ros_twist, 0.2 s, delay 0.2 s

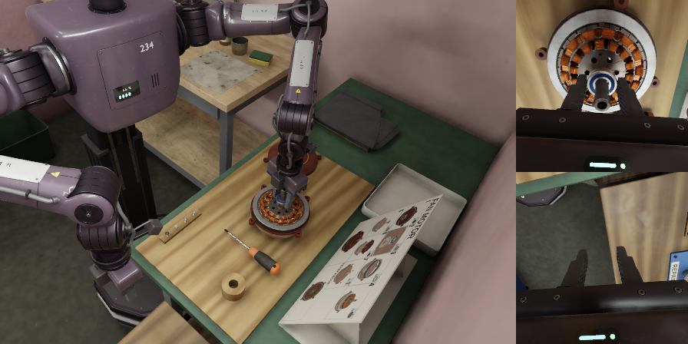R 450 -269 174, 0 0 -100, 100 0 0, 39. L 473 207 109, 0 0 -100, 100 -9 0, 41. Base. Camera 865 -371 924, -45 53 -72, 70 71 8

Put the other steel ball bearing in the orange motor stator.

right_twist: {linear: {x: 0.000, y: 0.000, z: 0.000}, angular: {x: 0.00, y: 0.00, z: 0.00}}
right_gripper: {position: 0.039}
left_twist: {linear: {x: 0.001, y: 0.001, z: 0.015}, angular: {x: 0.00, y: 0.00, z: 0.00}}
left_gripper: {position: 0.048}
cmd_vel: {linear: {x: 0.000, y: 0.000}, angular: {z: 0.00}}
